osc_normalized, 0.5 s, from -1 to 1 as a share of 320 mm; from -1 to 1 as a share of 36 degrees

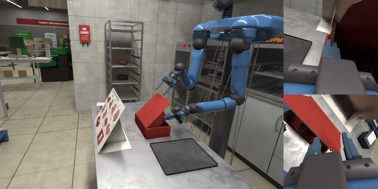R 513 28 1072, 68 18 -71, 69 -47 55, 54. L 543 188 933, 98 8 -19, 10 -99 6, 2. Base. Camera 974 1094 1398, -27 -92 -30, -96 27 4

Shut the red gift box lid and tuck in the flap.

[0.059, 0.150, 0.012, -0.406, 0.195, 0.312, -0.15, 0.000, 0.000, 0.000, 0.000, 0.000, 0.000, 0.99, 0.000, 0.000, 0.000]
